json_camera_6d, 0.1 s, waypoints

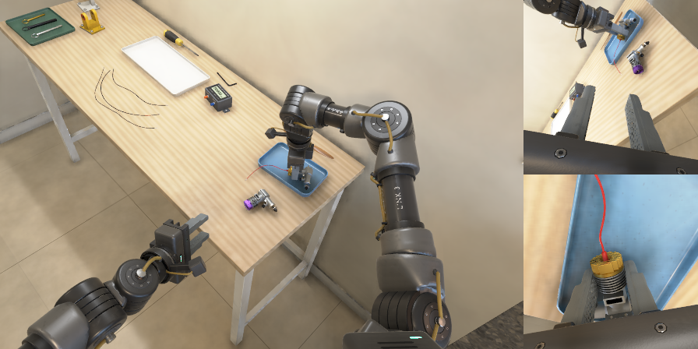R 104 -10 1174, 1 64 77, 16 -76 63, 30. L -128 114 813, 44 -37 82, -2 91 42, 35. Camera 920, 9 -63 -77
{"right": {"position": [0.104, -0.010, 1.174], "rotation": [-0.987, -0.120, 0.107, 0.161, -0.760, 0.630], "gripper": 0.030}, "left": {"position": [-0.128, 0.114, 0.813], "rotation": [0.900, 0.199, -0.389, -0.022, 0.909, 0.416], "gripper": 0.035}}

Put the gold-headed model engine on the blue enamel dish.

{"right": {"position": [0.104, -0.006, 1.179], "rotation": [-0.987, -0.120, 0.108, 0.161, -0.760, 0.630], "gripper": 0.000}, "left": {"position": [-0.127, 0.114, 0.813], "rotation": [0.899, 0.204, -0.388, -0.025, 0.908, 0.418], "gripper": 0.035}}
